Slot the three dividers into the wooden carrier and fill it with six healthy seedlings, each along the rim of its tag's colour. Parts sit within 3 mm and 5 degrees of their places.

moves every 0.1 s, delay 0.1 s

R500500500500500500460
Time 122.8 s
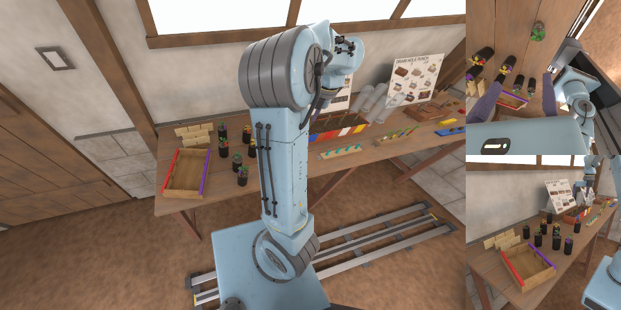C550 R572592366500600501578500437072e515528308

R493501503500499500460
R482504508500498500460
R471507514501494499466
R463508518502489498500
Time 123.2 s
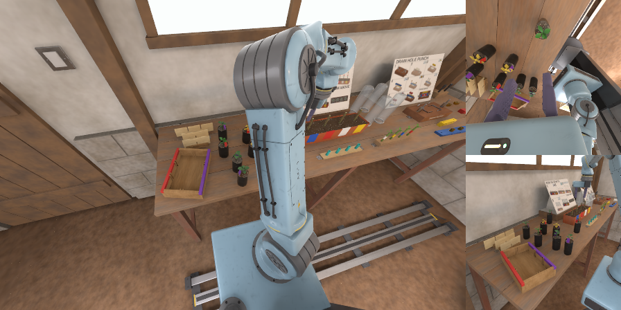C550 R564594370501600501581500441031e511529308

R464508517503485498500
R467507516504483498500
R471507514504482499500
R473506513504482499500
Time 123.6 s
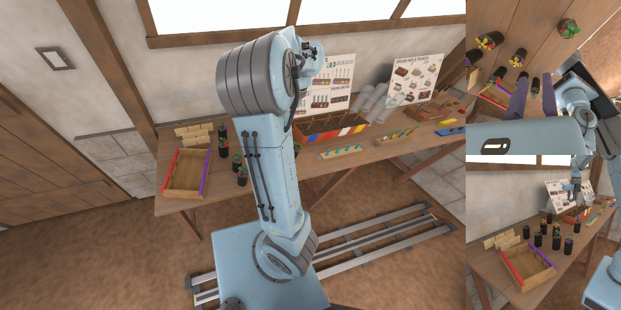C550 R549597377503600507593500463024e507530305

R474506513504482499500
R473506513504483499500
R473506513505483500500
R474506513505482500500
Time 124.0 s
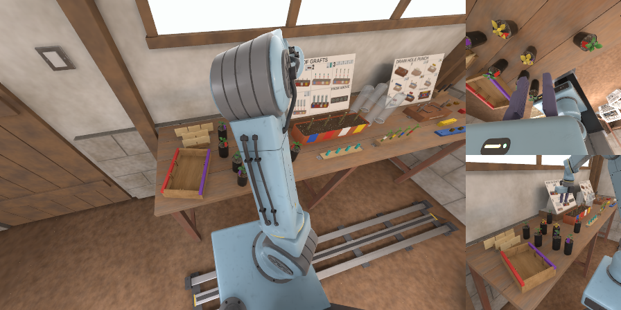C550 R537600383501599514599500490024e505529303

R474506513504482500500
R472507513504482500500
R472507513504482501500
R473506513504483501500
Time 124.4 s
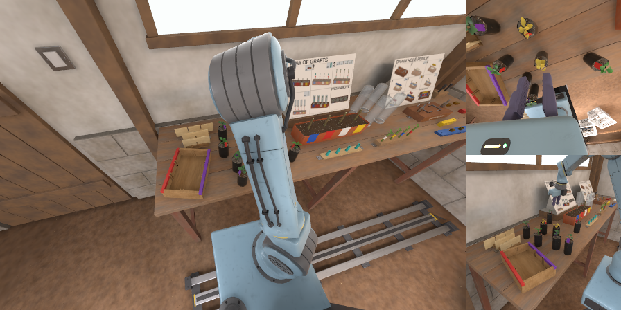C550 R527602388497598520599500514024e504530303

R473507513504482501500
R472507512504482502500
R473506513504483502500
R473507513504483502500
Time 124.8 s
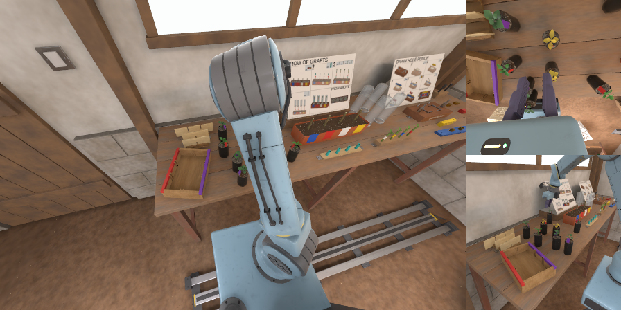C550 R513606395489596524590500543024e504531307

R473507512504482503500
R473507512504482503500
R472508512504482503500
R472508512503482503500
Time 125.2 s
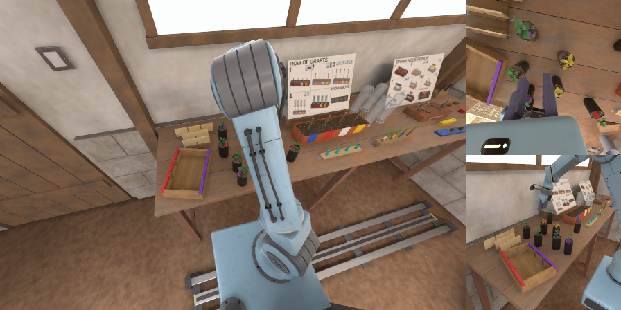C550 R502608399480595525577500563024e504533310

R472507512503482504500
R472508512503482504500
R473508512503482504500
R473508511502482504500
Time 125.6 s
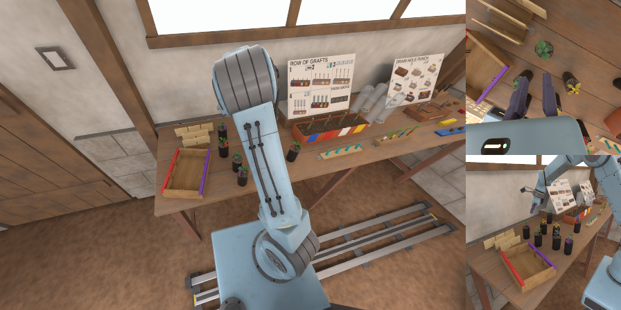C550 R488612405467592522554499584024e503537318

R473508511502482504500
R472508511502483504500
R473509511501483505500
R473509511501482505500
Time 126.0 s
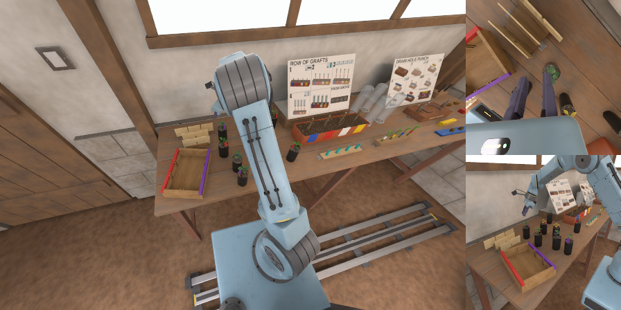C550 R476616410457589514529500596024e503543327

R473510511501482505500
R473510510501482505500
R474510510501482504500
R473511511500482505500
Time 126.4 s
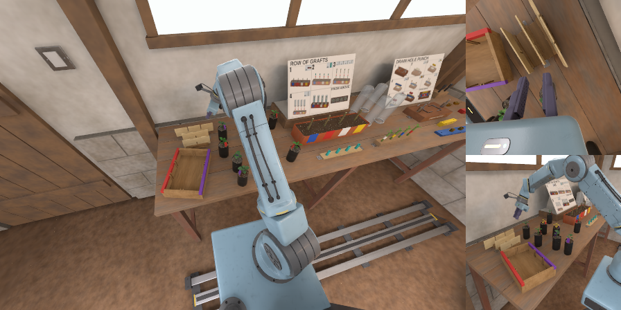C550 R465619414450586503505499600024e502550335

R470514512500483505500
R468517513500484504500
R466520513499486503500
R471523513500492503500
